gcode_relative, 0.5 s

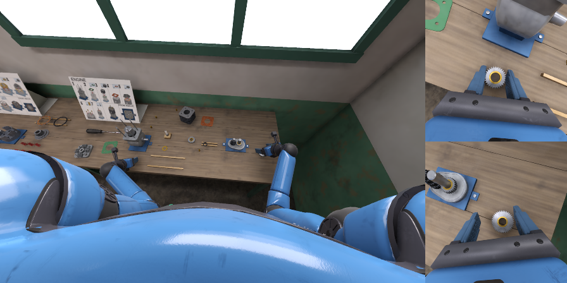R 538 -277 55, 48 27 -84, 48 -88 0, 74. L 400 546 20, 56 12 -82, 22 -98 0, 44. Base. Head 5 60. Camera 97 6 860, 50 4 -87, 9 -100 0

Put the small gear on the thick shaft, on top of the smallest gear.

T1 G91 G1 X-2.8 Y-10.1 Z-18.1 A-0.2 B0.0 C-3.3 S73.5
T2 G91 G1 X0.0 Y0.0 Z0.0 A0.0 B0.0 C0.0 S34.1
